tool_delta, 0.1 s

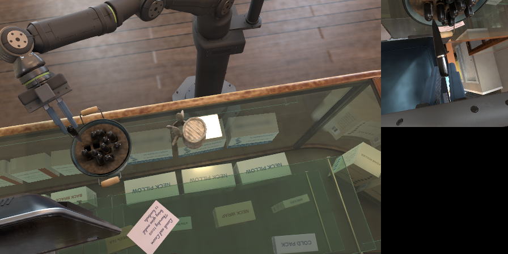R -290 742 289, 48 53 -70, 82 1 58, 15. Camera 961, 1 93 36, 100 -2 0

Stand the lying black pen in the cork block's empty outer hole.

R500500501500500500485
